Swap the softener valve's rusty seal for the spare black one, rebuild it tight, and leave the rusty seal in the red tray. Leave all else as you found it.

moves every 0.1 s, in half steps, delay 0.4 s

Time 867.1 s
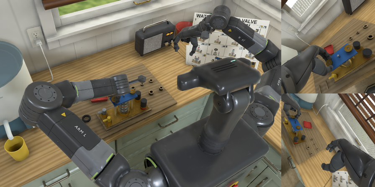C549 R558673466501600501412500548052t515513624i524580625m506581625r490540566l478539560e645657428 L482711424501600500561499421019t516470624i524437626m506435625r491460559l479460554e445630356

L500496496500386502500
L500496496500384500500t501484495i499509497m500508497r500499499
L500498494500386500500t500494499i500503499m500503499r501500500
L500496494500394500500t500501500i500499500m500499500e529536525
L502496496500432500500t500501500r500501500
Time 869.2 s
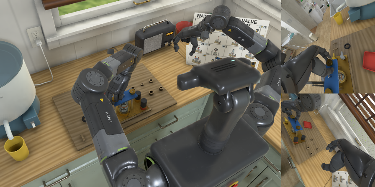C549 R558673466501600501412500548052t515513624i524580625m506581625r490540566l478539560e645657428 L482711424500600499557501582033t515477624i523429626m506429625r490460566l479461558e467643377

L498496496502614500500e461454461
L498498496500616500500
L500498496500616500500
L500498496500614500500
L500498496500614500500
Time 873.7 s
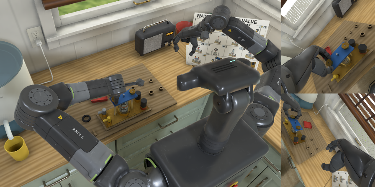C549 R558673466501600501412500548052t515513624i524580625m506581625r490540566l478539560e645657428 L482711424499600498509499400024t515473624i523434626m506433626r490460566l479461559e436631344

L498496498502498500500t501485495i499509497m500509497r500500497l501500497e494512498
L498498498502458500500e500502504
L498498498500440500500t501485496i499509498r500500497l501499497
L500496498500430500500r500500497l501500497
L500496498500412500500
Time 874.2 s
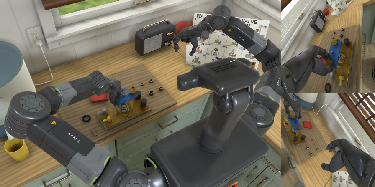C549 R558673466501600501412500548052t515513624i524580625m506581625r490540566l478539560e645657428 L481711424500600499472499404021t516471624i524436625m506435625r490460564l479461558e434632341

L500498498500398500500t502484495m499508497r500500497l500500498
L500498498500390502500t502482494i498510497m499509497l500500498
L498496498500386502500t503479493i498511496m500510496r499500497e573492580
L498498498500384502500t503478492m500510496r499499498l500499498
L498496498500382502500
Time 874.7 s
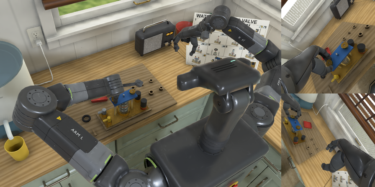C549 R558673466501600501412500548052t515513624i524580625m506581625r490540566l478539560e645657428 L482711424501600499540499409020t515471624i524437626m506436625r491460560l479461554e440631349

L500496498500382500500r500499499
L500498498500384500500
L500496498498384500500t504478493r500499499l500499499
L500496496498384500500t502487496i499506498m500506498e547532536
L500496496500384498500t500498500i500501500m500501500r499500500l500500501
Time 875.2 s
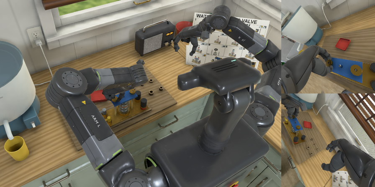C549 R558673466501600501412500548052t515513624i524580625m506581625r490540566l478539560e645657428 L481711424500600501600500499019t514471624i524437625m506436625r490459557l479460552e457633368

L500496498500420500500t500501500i500499500m500499500r500501501l500501501
L500498498500506500500t500502500i500499500m500499500
L502498496500578498500t501502500i500498500m500499500
L500498496500610498500t500503500i500498500m500498500
L500498496500616500500t500505500i499494499m500495499r500500502l501500502
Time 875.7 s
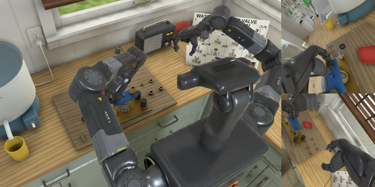C549 R558673466501600501412500548052t515513624i524580625m506581625r490540566l478539560e645657428 L481711424500600500567501574022t514472624i524436626m506434626r490459557l478459552e467641376

L498498496500618500500t500503500
L498498496500614498500i499496500m500497500r500499504l501501505
L498498498500614498500r500500504l500501504e438474440
L500498496502616498500l500501504
L500498496502614500500r500500502
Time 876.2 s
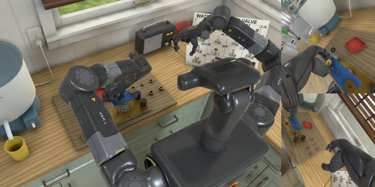C549 R558673466501600501412500548052t515513624i524580625m506581625r490540566l478539560e645657428 L481711424500600499599500485032t514477624i524429625m506429625r490459559l479460554e458633369

L500498496500614500500r500500502l500500502
L498498496500608498500r500500502e442508426
L498498498500600498500t501497500i500503500m500504500r500501502
L498498498502584498500t501496500i500505500m500505500e477494457
L498496500502568498500m500505500
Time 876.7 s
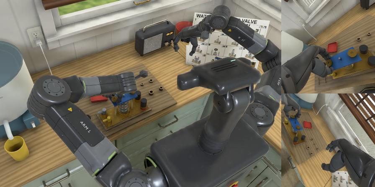C549 R558673466501600501412500548052t515513624i524580625m506581625r490540566l478539560e645657428 L482711424499600499546500411033t514477624i523429625m506429625r490459564l478461559e441631351

L496496500500560498500t500497500i500505500m500505500
L496496500500550498500t500497500i500505500m500505500
L498498498502530498500t500497500m500501500e486524492
Lt500495499i500502499m500502499
L498498496t501486496i499505498m500505497r500500498l501499498
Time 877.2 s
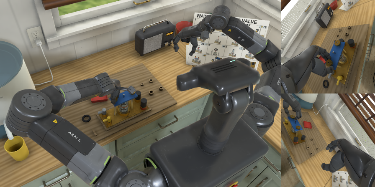C549 R558673466501600501412500548052t515513624i524580625m506581625r490540566l478539560e645657428 L481711424499600499471499404023t515473624i523435625m506435626r490460566l478461559e435630341

Lt501480494i499509497m500509496r500500497
L500498498500492500500t500486496i499507498m500507497l501499497
L500498496500470500500t500486496i499508498m500508497r500500497e498506500
L500498496500450500500r500500497l500500498e492522500
L500498496502440500500t502485496l500500498e492538508
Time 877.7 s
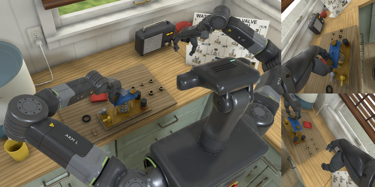C549 R558673466501600501412500548052t515513624i524580625m506581625r490540566l478539560e645657428 L481711424500600500463500407020t516471624i524436625m506436625r490460564l479460558e433633340

L500498496502430500500t502484496i499508498m500509497r500500497l500500498
L500498498502416500500t503483495l500499498
L500498498502402500500t503481494i498510497m499511496r500499497l500499498
L500498498500392500500t503479493i498511496m499512495l500499498
L500498500500386500500l500499498e567494584
